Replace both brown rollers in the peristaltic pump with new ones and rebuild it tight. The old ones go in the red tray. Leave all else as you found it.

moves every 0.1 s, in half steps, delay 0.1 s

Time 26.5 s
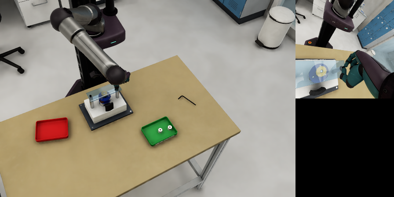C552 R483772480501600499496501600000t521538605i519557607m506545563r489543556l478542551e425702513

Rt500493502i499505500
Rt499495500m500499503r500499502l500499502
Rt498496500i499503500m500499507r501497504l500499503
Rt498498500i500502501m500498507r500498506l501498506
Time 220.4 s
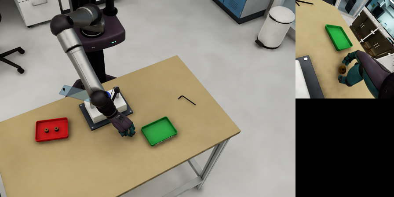C552 R491806439500600500589500455044t515518624i523576625m506576626r490540566l479539560e422708510

hold
hold
hold
Rt500505500i500495500m500494500
hold
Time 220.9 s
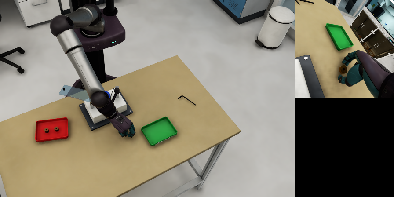C552 R491806439500600500589500455038t515520624i523574625m506573626r490540566l479539560e422708510

Ri500495500m500494499
Rt500504500i500495500m500494500
Rt500504500i500495500m500495500
Rt500504500i500495500m500495500
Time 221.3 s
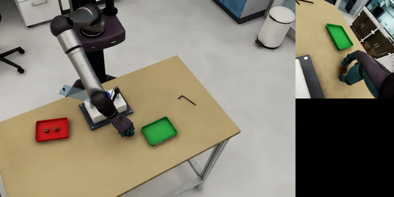C552 R491806439500600500589500455028t515525624i523568625m506567626r490540566l479539560e422708510

Rt500504500i500495500m500494500
Rt499501500i500495500m500499500
Rt499499500i500495500
Rt500505499i500499499m500496498l500500499
